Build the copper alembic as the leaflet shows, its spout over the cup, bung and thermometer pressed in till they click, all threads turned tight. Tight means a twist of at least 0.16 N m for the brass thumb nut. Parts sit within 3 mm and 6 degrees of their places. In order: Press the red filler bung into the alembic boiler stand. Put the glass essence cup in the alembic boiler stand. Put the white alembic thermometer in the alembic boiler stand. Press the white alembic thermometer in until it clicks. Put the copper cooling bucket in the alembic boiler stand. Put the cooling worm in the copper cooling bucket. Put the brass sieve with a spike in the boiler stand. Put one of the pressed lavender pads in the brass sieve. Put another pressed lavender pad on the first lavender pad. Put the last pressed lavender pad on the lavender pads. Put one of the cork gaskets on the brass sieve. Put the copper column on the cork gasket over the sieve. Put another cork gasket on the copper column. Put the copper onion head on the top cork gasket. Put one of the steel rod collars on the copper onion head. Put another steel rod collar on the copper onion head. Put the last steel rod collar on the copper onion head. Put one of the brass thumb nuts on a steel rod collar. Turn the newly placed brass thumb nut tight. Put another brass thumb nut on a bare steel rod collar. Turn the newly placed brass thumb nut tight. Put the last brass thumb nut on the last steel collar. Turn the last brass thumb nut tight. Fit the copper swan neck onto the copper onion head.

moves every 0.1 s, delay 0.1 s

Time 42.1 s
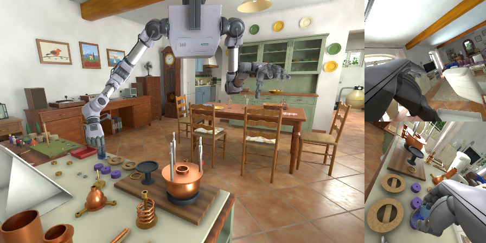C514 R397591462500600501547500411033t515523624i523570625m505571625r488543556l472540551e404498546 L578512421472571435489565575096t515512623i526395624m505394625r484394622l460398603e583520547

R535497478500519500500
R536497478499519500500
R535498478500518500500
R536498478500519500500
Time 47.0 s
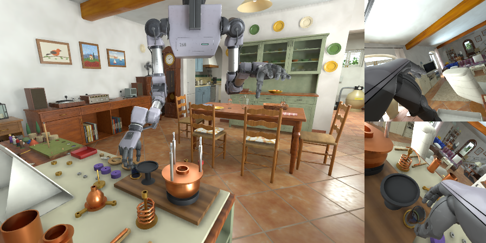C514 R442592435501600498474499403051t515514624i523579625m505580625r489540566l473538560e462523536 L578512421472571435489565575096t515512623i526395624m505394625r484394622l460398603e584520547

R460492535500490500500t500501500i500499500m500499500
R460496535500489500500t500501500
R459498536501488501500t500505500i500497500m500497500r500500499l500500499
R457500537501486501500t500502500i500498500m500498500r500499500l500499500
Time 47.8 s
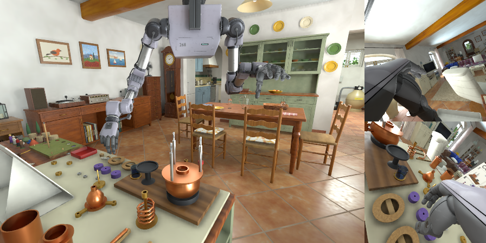C514 R408591465500600499510499400038t515521624i523574625m505575625r489540565l473537559e418504559 L578512421472571435489565575096t515512623i526395624m505394625r484394622l460398603e584520547

R463506532500489500500t500503500i500498500m500498500r500500499l500501500
R466507530500490500500t500501500i500499500r500499500l500500501
R470508526500492499500t500502500m500499500l500499500
R474512523501493500500t500498500r500500501
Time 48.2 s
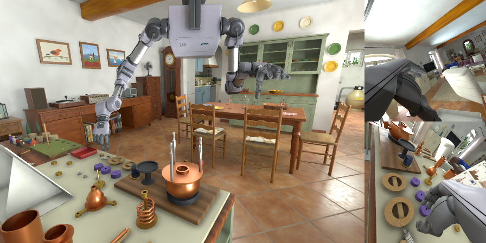C514 R394594478500600499524499403036t515522624i523573625m505573625r489540566l473538560e403491559 L578512421472571435489565575096t515512623i526395624m505394625r484394622l460398603e584520547

R478515520501495500500t500501500
R486519514500497500500t501506499i500497499m500497499r500501499l500501499
R492520506500498500500t501512498i500494499m500495499r500500497l500500498
R499516501t500498501i500500501m500500501r500500499l500500499
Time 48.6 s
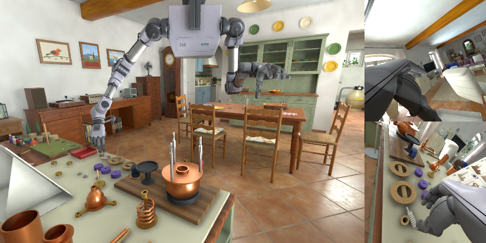C514 R387601484500600499529500404028t516527623i523571624m505571624r489540565l473538558e402492555 L578512421472571435489565575096t515512623i526395624m505394625r484394622l460398603e583520547

Ri500502501r500500501l500500501
Rm500502501r500500502
Rt500497500
R500501500
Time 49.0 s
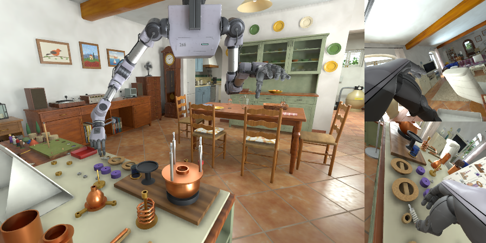C514 R387603484500600500530500404036t515522625i523573625m505572626r489540566l473538559e403494554 L578512421472571435489565575096t515512623i526395624m505394625r484394622l460398603e583520547

R500507500
R500515499500501499500
R501518499
R501516499
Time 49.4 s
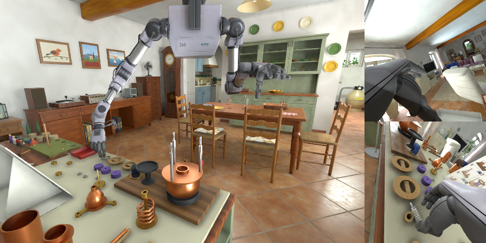C514 R387607484501600500529500404036t515521624i523573625m505572626r489540566l473538559e405496552 L578512421472571435489565575096t515512623i526395624m505394625r484394622l460398603e583520547

R500513499
R499511498
R499507495
R498503492
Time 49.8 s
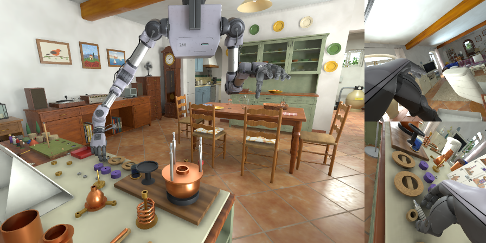C514 R387612483501600500529499404036t515521624i523573625m505572626r489540566l473538559e408501546 L578512421472571435489565575096t515512623i526395624m505394625r484394622l460398603e583520547

R498500490
R498500490
R498500491
R497500491
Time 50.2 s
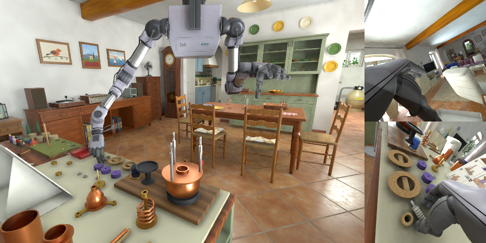C514 R387612479501600500529500404037t515521624i523573625m505572625r489540566l473538559e409503544 L578512421472571435489565575096t515512623i526395624m505394625r484394622l460398603e583520547

R498500493t499501500
hold
R500500500
hold
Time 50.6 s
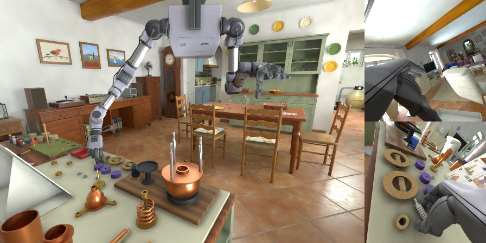C514 R386612477501600500529500404036t515522624i523573625m505572625r489540566l473538559e409503542 L578512421472571435489565575096t515512623i526395624m505394625r484394622l460398603e583520547

hold
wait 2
R500501499
hold
hold
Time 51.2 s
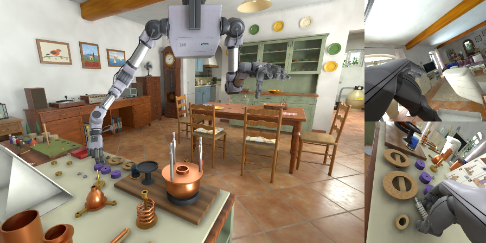C514 R386612477501600500529500404036t515521624i523573625m505572625r489540566l473538559e409503541 L578512421472571435489565575096t515512623i526395624m505394625r484394622l460398603e584520547

R500500500500506500500t500501500i500499500
R500500499500512500500t500504499i500498499m500498499
R501500500500514500500t501510498i500495499m500495498r500500498l500500498
R501499499500514500500t501511498i500495499m500494498r500500497
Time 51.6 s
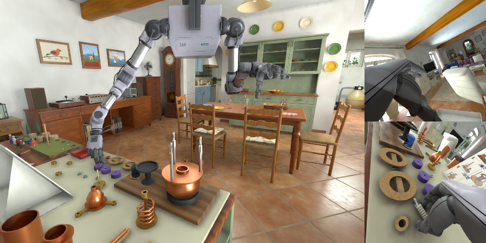C514 R386612477501600500518500402032t515524624i523571625m505571625r489540566l473538559e411504544 L578512421472571435489565575096t515512623i526395624m505394625r484394622l460398603e584520547

R501499499500514500500t500497501i500502501m500501501r500500501l500500501
R501500499500513500500t500499501i500500501m500500501r500500501l500500501
R501500499500512501500t499494502i500501501m500502502r500500502l500500502
R500500499500512501500t500498500i500499500
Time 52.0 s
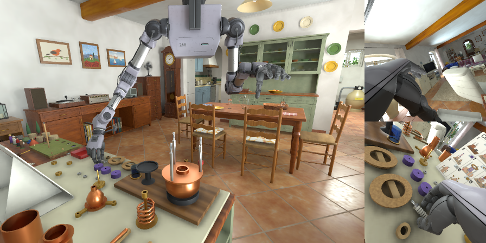C514 R386612476501600500499500400027t515527624i523570625m505569625r489540565l473538559e415506549 L578512421472571435489565575096t515512623i526395624m505394625r484394622l460398603e584520547

R500501499499512500500
R500501499499511500500i500499500m500499500
R500501499500509500500
R501501499500508500500t500501500
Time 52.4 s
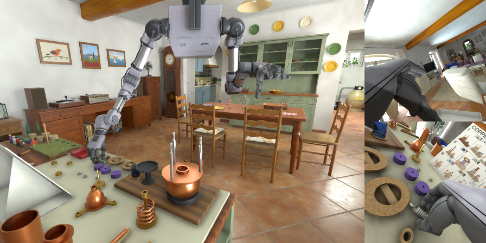C514 R386612476501600500483500401029t515525624i522569625m505569626r489540566l473538560e419508550 L578512421472571435489565575096t515512623i526395624m505394625r484394622l460398603e583520547

R500500499500505500500
hold
hold
hold
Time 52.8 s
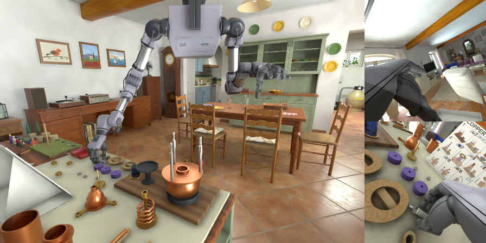C514 R386612476501600500478500403028t515526624i522568625m505568626r489540566l473538560e421509550 L578512421472571435489565575096t515512623i526395624m505394625r484394622l460398603e583520547

R500501501500500501500
R500501501500499501500i500498500m500497500
R500501501500499501500t500503501i499495500m500494500
Ri499494500
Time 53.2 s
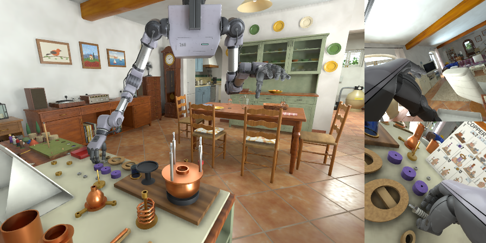C514 R386612476500600500478500402025t515526624i522567626m505566626r489540566l473538560e421509551 L578512421472571435489565575096t515512623i526395624m505394625r484394622l460398603e584520547

Rt500504500i499494500m500494500
Rt499506500i499494500m500494500
Ri499494500m500494500
R500501500t499506500i499494500m500494500
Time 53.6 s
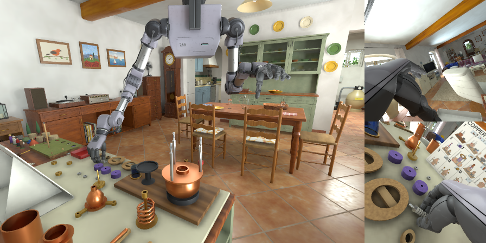C514 R386612476500600500478500402014t515529625i521559626m505558626r489540566l473538560e421509551 L578512421472571435489565575096t515512623i526395624m505394625r484394622l460398603e584520547

Rt500508499i499494499m500494499
Rt500504499i499493499m500496499
Rt500511497i500496498m500497498r500500499l500500499
Rt501517495i500494498m500495497r500500497l500500497
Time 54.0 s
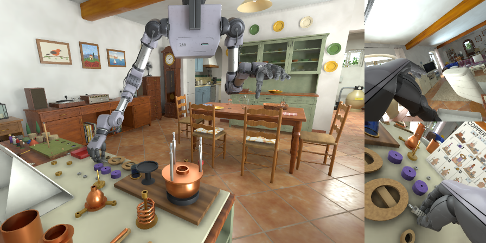C514 R386612476500600500478500402010t515530625i521555626m505554626r489540566l473538560e421509551 L578512421472571435489565575096t515512623i526395624m505394625r484394622l460398603e584520547

Rt502523492i499493496m500493496
Rt502521493i499492497r500500497l500500497
Rt502521493i499490496m500492496r500500497l500500498
Rt502520494m500491496l500500498
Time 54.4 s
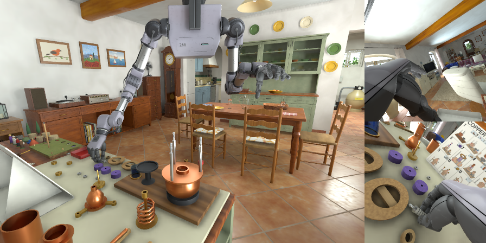C514 R386612476500600500478500402008t515532625i521556625m505555625r489540562l473538556e421509551 L578512421472571435489565575096t515512623i526395624m505394625r484394622l460398603e584520547

Rr500500497l500500498
hold
R500499500r500501497l500501498
R500490500
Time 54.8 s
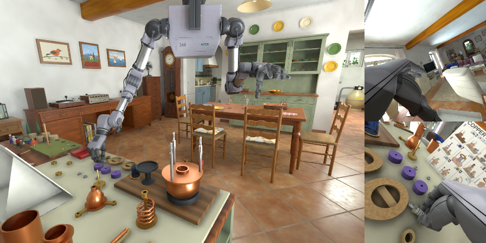C514 R386612476500600500478500402008t515532625i521556625m505555626r489540559l473538554e421509551 L578512421472571435489565575096t515512623i526395624m505394625r484394622l460398603e584520547

R500480500
R500474501500500502500r500501498l500501498
R502472502501500504500
R504472505502500507500
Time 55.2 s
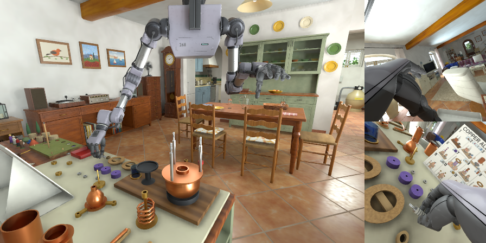C514 R386602476497600501478500402008t515532625i521556625m505555626r488542556l472539551e418504558 L578512421472571435489565575096t515512623i526395624m505394625r484394622l460398603e584520547

R504474508503500510500
R507476513503500512500
R509476517503500515500
R510479522504500516500
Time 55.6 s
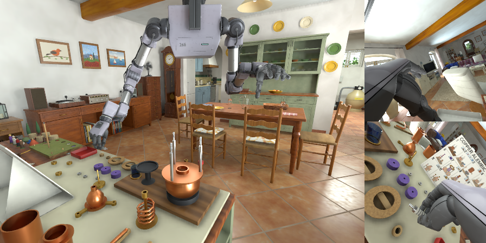C514 R388591482479598506478501402008t515532625i521556625m505555626r488542556l472539551e417498568 L578512421472571435489565575096t515512623i526395624m505394625r484394622l460398603e584520547

R510482524504500517500
R510484525505500517500
R511485526505501518500
R511486526505501518500
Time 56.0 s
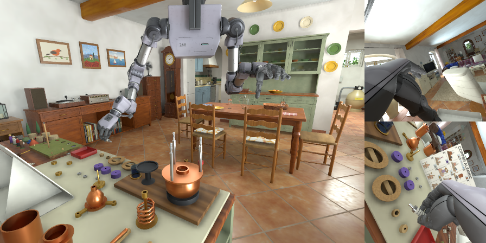C514 R391584490459591511478502403008t515532625i521556625m505555626r488542556l472539551e420495575 L578512421472571435489565575096t515512623i526395624m505394625r484394622l460398603e584520547

R511486528505500518500
R511484531505500517500
R511483531505500516500
R510484527504500512500
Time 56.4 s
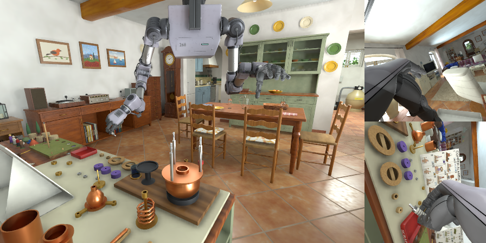C514 R395576504436575518476503403008t515532625i521556625m505555626r488542556l472539551e432493586 L578512421472571435489565575096t515512623i526395624m505394625r484394622l460398603e584520547

R507488518502500508500
R503492510
hold
hold
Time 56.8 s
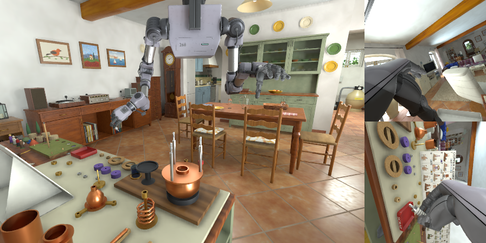C514 R397572509431570519476503403008t515532625i521556625m505555626r488542556l472539551e435490590 L578512421472571435489565575096t515512623i526395624m505394625r484394622l460398603e584520547

hold
hold
B499499504
B498498511
B496497520
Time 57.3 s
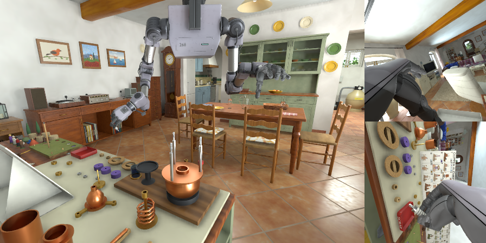C514 R397572509431570519477503403008t515532625i521556625m505555626r488542556l472539551e434490589 L579512422473571435488565575096t515512623i526395624m505394625r484394622l460398603e583520548

B494495528
B493493536
B492492543
B490491549
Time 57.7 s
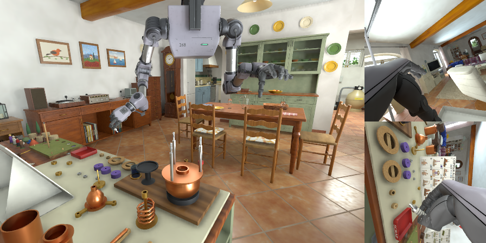C514 R398572501429570513485503401008t515532625i521556625m505555626r488542556l472539551e427490583 L586512430478571433482565574096t515512623i526395624m505394625r484394622l460398603e579520557

B489490557
B488489563
B487488568
B485486574
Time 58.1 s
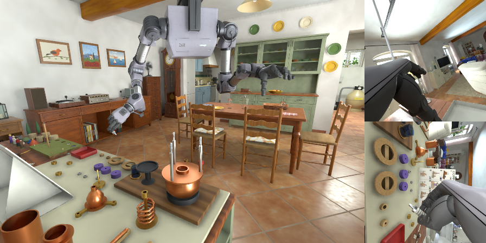C514 R401572488428570503500503400008t515532625i521556625m505555626r488542556l472539551e419490575 L597512445488571430471565571096t515512623i526395624m505394625r484394622l460398603e573520569

B485485577
B484485582
B484485583
R500500500500500500500 B484484584
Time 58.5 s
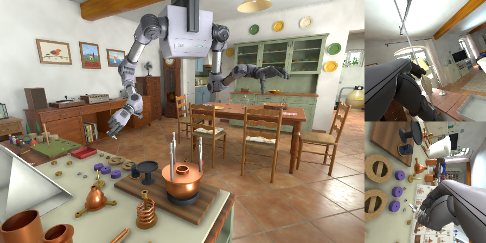C514 R410572467430570484525503403008t515532625i521556625m505555626r488542556l472539551e404491553 L611512474506571429455565561096t515512623i526395624m505394625r484394622l460398603e554520590

B484483587
B484484586
B484484586
B484484587
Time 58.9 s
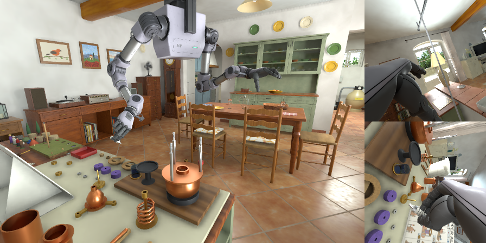C514 R424572448436569467548503412008t515532625i521556625m505555626r488542556l472539551e397491530 L617512506524571433441565548096t515512623i526395624m505394625r484394622l460398603e532520604

B484485582
B484485580
B485485577
B486486573
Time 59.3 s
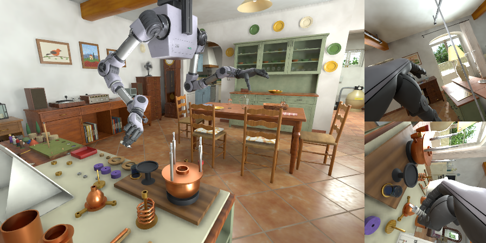C514 R441572435445569453567503426008t515532625i521556625m505555626r488542556l472539551e395491508 L614512536539571441431565532096t515512623i526395624m505394625r484394622l460398603e510520612

B487488568
B488489561
B489490555
B491491548
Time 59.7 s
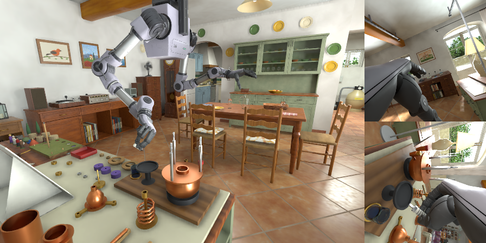C514 R455572428454569444579503439008t515532625i521556625m505555626r488542556l472539551e397491495 L608512558548571448427565520096t515512623i526395624m505394625r484394622l460398603e495520614

B492493542
B494494534
B495495526
B496497518
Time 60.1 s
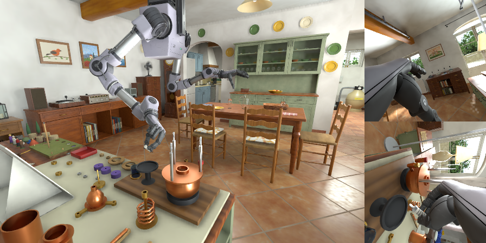C514 R466572424462569439586503449008t515532625i521556625m505555626r488542556l472539551e400491483 L602512572555571455425565511096t515512623i526395624m505394625r484394622l460398603e483520613

B498499510
hold
hold
hold
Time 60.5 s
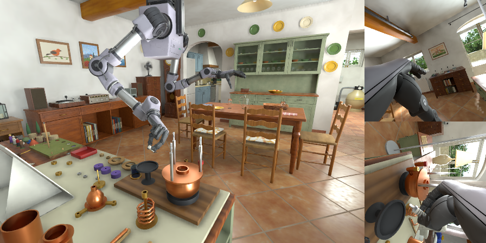C514 R469572423464570438588503452008t515532625i521556625m505555626r488542556l472539551e401490480 L600512576556571457424565508096t515512623i526395624m505394625r484394622l460398603e479520613

hold
hold
R512494500496500502500
R523488501492500505500
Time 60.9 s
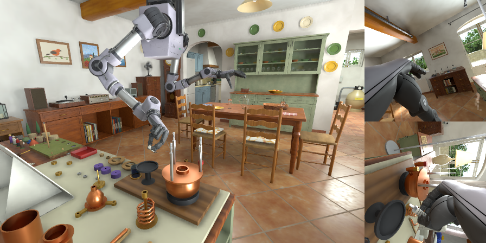C514 R469572423464569438588503452008t515532625i521556625m505555626r488542556l472539551e402492481 L600512576556571457424565508096t515512623i526395624m505394625r484394622l460398603e479520613

R531483502487501507500
R530481502485501509500
R529482501483501510500
R529484501483500510500
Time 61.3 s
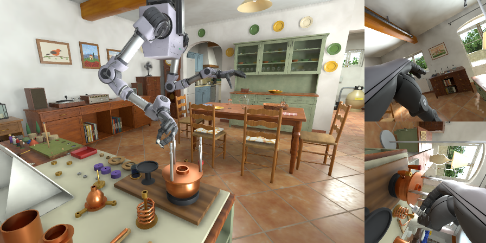C514 R481564423456552427587504451008t515532625i521556625m505555626r488542556l472539551e413504491 L600512576556571457424565508096t515512623i526395624m505394625r484394622l460398603e479520613

R529489501483500510500
R529494500483500510500
R531503500483501510500
R531512500483501510500
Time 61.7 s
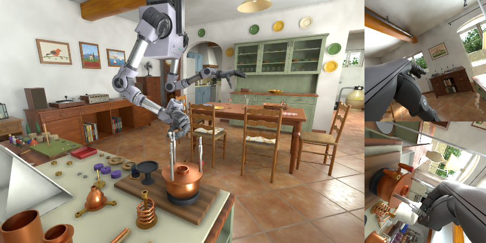C514 R493560423450526417586504449008t515532625i521556625m505555626r488542556l472539551e428513496 L600512576556571457424565508096t515512623i526395624m505394625r484394622l460398603e479520613

R529524500483500510500
R524533500485500509500
R515533500491500506500
R507527500496500503500
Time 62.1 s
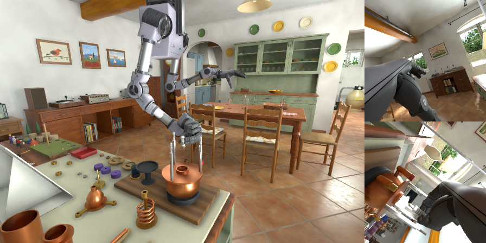C514 R503567423448501415585504448008t515532625i521556625m505555626r488542556l472539551e443520494 L600512576556571457424565508096t515512623i526395624m505394625r484394622l460398603e479520613

R500516499
hold
hold
R499500500
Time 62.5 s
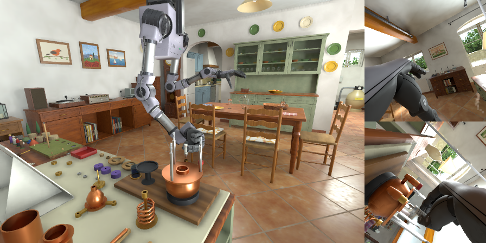C514 R505574423448496415585505448008t515532625i521556625m505555626r488542556l472539551e450521492 L600512576556571457424565508096t515512623i526395624m505394625r484394622l460398603e479520613

hold
hold
R500501500
R500503501501500500500
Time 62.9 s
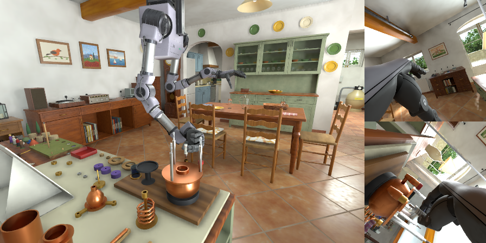C514 R505574423448497415585505448008t515532625i521556625m505555626r488542556l472539551e450521492 L600512576556571457424565508096t515512623i526395624m505394625r484394622l460398603e479520613

R500505501
R500506501
R500505500
R500503500
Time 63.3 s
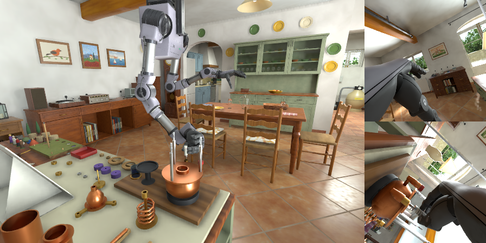C514 R505577423448498415585505448008t515532625i521556625m505555626r488542556l472539551e451522492 L600512576556571457424565508096t515512623i526395624m505394625r484394622l460398603e479520613

R500503500
R500503500t503520493r500501500l500501500
R500503500
R500502500
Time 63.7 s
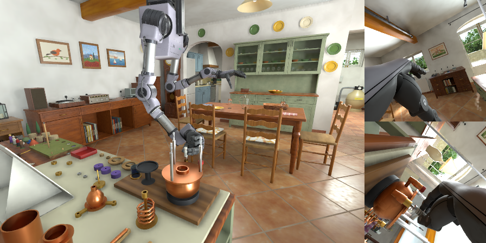C514 R505578423448497415585505448008t515532625i521556625m505555626r488542556l472540551e452522492 L600512576556571457424565508096t515512623i526395624m505394625r484394622l460398603e479520613

R500503500
R500503500
R500504500
R500500501
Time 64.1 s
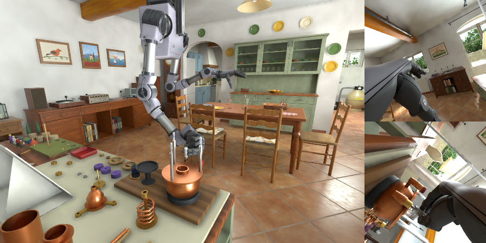C514 R505578423448497415585505448008t514532625i521556625m505555626r488543556l472540551e453522491 L600512576556571457424565508096t515512623i526395624m505394625r484394622l460398603e479520613

R499499501
hold
hold
hold
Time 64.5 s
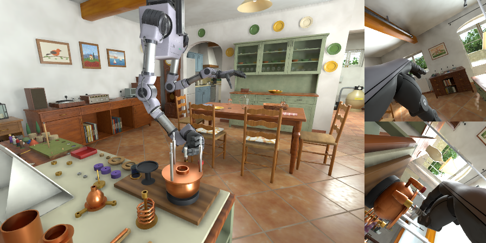C514 R505578423448497415585505448008t515532625i521556625m505555626r488543556l472540551e452522492 L600512576556571457424565508096t515512623i526395624m505394625r484394622l460398603e479520613

hold
R500502500t503521493m500490495
R500504500t504522492i499489496
R500505501500500501500t504523492
R500506501501500501500
hold
